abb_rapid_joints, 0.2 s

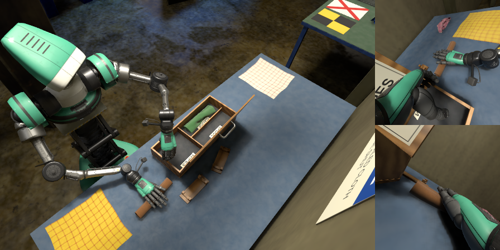R joints 65 16 -89 73 -17 -50 103, 657 28 789, 54 15 -83, 84 1 55, 29, tips 55 104 74, 27 143 97, 4 153 102, -18 145 98, -40 123 86. L joints 68 47 -49 96 75 -81 10, 544 177 958, -22 -3 -97, -84 52 17, 70, tips 15 -4 125, 21 -89 125, 4 -89 126, -13 -90 121, -28 -91 108. Torso joints 236. Base. Camera 1047 -174 2069, -39 41 -82, 70 71 2
T_ROB_R: MoveAbsJ [64.9,16.2,-89.0,72.9,-16.7,-50.5,103.0], vmax, fine, tool0;
T_ROB_R: g_MoveTo 28.9;
T_ROB_R: Set_thumb [55.2,104.2,74.1];
T_ROB_R: Set_index [26.7,143.2,96.9];
T_ROB_R: Set_middle [4.1,153.0,102.0];
T_ROB_R: Set_ring [-17.9,144.9,97.7];
T_ROB_R: Set_little [-40.3,122.5,85.8];
T_ROB_L: MoveAbsJ [68.0,47.5,-48.9,95.8,75.0,-81.3,10.2], vmax, fine, tool0;
T_ROB_L: g_MoveTo 70.3;
T_ROB_L: Set_thumb [14.6,-3.8,124.7];
T_ROB_L: Set_index [21.1,-89.1,125.4];
T_ROB_L: Set_middle [4.4,-89.1,125.6];
T_ROB_L: Set_ring [-12.7,-89.9,121.5];
T_ROB_L: Set_little [-27.5,-91.0,108.0];
Set_torso [236.5];
Set_base [0.0,0.0,0.0];

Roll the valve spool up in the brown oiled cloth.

T_ROB_R: MoveAbsJ [65.0,14.8,-88.6,69.6,-16.8,-48.3,103.4], vmax, fine, tool0;
T_ROB_R: g_MoveTo 29.5;
T_ROB_R: Set_thumb [55.4,104.1,74.3];
T_ROB_R: Set_index [26.8,143.0,97.0];
T_ROB_R: Set_ring [-18.0,144.9,97.7];
T_ROB_R: Set_little [-41.3,125.5,78.9];
T_ROB_L: MoveAbsJ [68.1,47.4,-48.9,95.8,75.0,-81.4,10.2], vmax, fine, tool0;
T_ROB_L: g_MoveTo 69.9;
T_ROB_L: Set_thumb [14.6,-3.9,124.7];
T_ROB_L: Set_index [21.1,-89.3,125.3];
T_ROB_L: Set_middle [4.4,-89.4,125.6];
T_ROB_L: Set_ring [-12.7,-90.1,121.5];
T_ROB_L: Set_little [-27.6,-91.1,108.2];
Set_base [0.0,-0.1,0.0];
